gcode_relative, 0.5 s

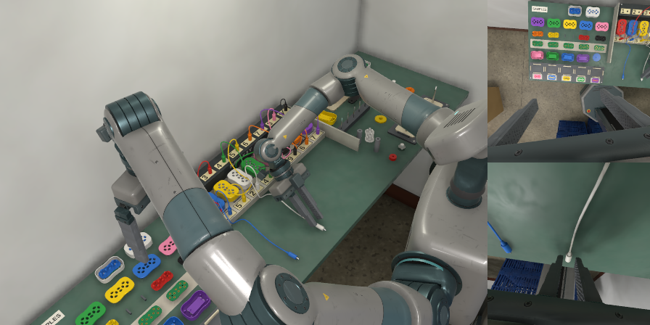R 422 -130 31, -66 13 -74, -19 -98 0, 24. L 524 379 522, 0 0 -100, 0 -100 0, 128. Base. Camera 68 801 1264, 38 -60 -70, -88 -48 -7

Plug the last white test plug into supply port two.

T1 G91 G1 X-5.5 Y1.6 Z-10.8 A0.2 B0.3 C0.0 S24.3
